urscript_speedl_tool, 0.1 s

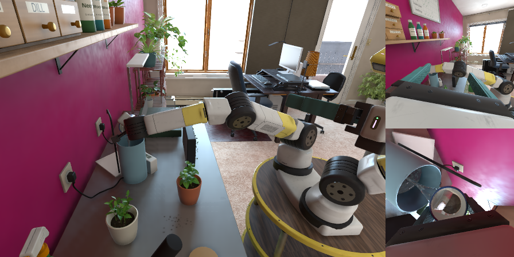R -272 437 879, -36 38 85, -71 -70 2, 74. L 242 152 408, -46 10 88, 86 29 42, 110. Camera 694, 1 46 89, 100 -3 0

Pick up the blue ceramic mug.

speedl(in_tool([-0.003, 0.000, 0.001, -0.31, -0.43, -0.19]), a=5) # right
rq_move(105) # right
speedl(in_tool([0.000, 0.000, 0.000, 0.00, 0.00, 0.00]), a=5) # left
rq_move(0) # left
